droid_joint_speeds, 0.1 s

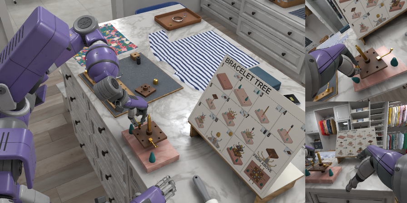R joints 19 65 9 120 -77 34 -172, 474 -220 1041, 20 74 -64, 91 11 41, 96, tips 15 -12 123, 21 106 124, 4 106 125, -13 107 122. L joints 139 37 -111 127 65 -86 116, 474 103 1017, 3 -4 -100, -92 -40 -1, 1, tips 15 -34 124, 16 -56 126, 7 -45 63, -10 -42 56. Torso joints 428. Base. Camera 388 -826 1904, 11 76 -64, 99 -15 0

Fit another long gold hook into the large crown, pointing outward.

[-0.01, 0.00, 0.01, 0.01, 0.00, 0.00, 0.00, 0.00, 0.000, 0.000, 0.000, 0.000, 0.000, 0.000, 0.000, 0.000, 0.000, 0.000, 0.000, 0.000, -0.03, -0.03, 0.01, -0.11, 0.09, 0.00, -0.07, 1.00, 0.000, 0.000, 0.000, 0.000, 0.000, 0.000, 0.000, 0.000, 0.000, 0.000, 0.000, 0.000, 0.000, 0.000, 0.000, 0.00]
